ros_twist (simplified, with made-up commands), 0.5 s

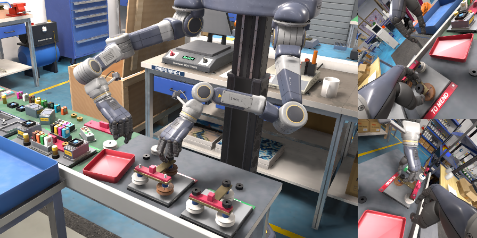R 603 -133 163, 0 0 -100, 1 100 0, 15, tips 15 26 124, 15 68 125, 6 44 74, -10 40 66, -21 39 60. L 512 1 98, 0 0 -100, -95 32 0, 32, tips 15 -24 124, 24 -71 126, 7 -71 125, -10 -40 66, -21 -39 60. Base. Camera 1419 593 746, -77 -48 -43, -54 84 3

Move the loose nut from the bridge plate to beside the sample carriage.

right_twist: {linear: {x: 0.000, y: 0.000, z: 0.000}, angular: {x: 0.00, y: 0.00, z: 0.00}}
right_gripper: {position: 0.016}
right_thumb: {thumb_x: 0.000, thumb_y: 0.000, thumb_z: 0.000}
right_index: {index_x: 0.000, index_y: 0.000, index_z: 0.000}
right_middle: {middle_x: 0.000, middle_y: 0.000, middle_z: 0.000}
right_ring: {ring_x: 0.000, ring_y: 0.000, ring_z: 0.000}
right_little: {little_x: 0.000, little_y: 0.000, little_z: 0.000}
left_twist: {linear: {x: 0.000, y: 0.000, z: 0.000}, angular: {x: 0.00, y: 0.00, z: 0.00}}
left_gripper: {position: 0.018}
left_thumb: {thumb_x: -0.001, thumb_y: -0.013, thumb_z: -0.001}
left_index: {index_x: 0.000, index_y: 0.020, index_z: 0.000}
left_middle: {middle_x: 0.000, middle_y: 0.018, middle_z: -0.001}
left_ring: {ring_x: 0.000, ring_y: 0.000, ring_z: 0.000}
left_little: {little_x: 0.000, little_y: 0.000, little_z: 0.000}
cmd_vel: {linear: {x: 0.000, y: 0.000}, angular: {z: 0.000}}
